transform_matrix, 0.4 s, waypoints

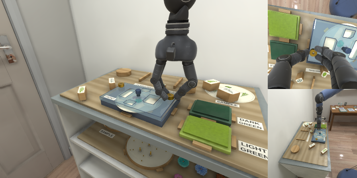R 696 -439 72, 0 1 -100, -18 98 1, 16, tips 0 -20 176, 15 16 178, -15 19 178. Camera 321 -587 276, 70 57 -43, 61 -79 -5
matrix: -0.983 -0.184 0.000 0.696 -0.184 0.983 0.008 -0.439 -0.001 0.008 -1.000 0.072; gripper: 0.016; thumb: 0.000 -0.020 0.176; index: 0.015 0.016 0.178; middle: -0.015 0.019 0.178

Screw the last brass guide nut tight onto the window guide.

matrix: -0.984 -0.180 0.000 0.697 -0.180 0.984 0.007 -0.439 -0.001 0.007 -1.000 0.082; gripper: 0.033; thumb: 0.000 -0.028 0.176; index: 0.015 0.028 0.177; middle: -0.015 0.026 0.178
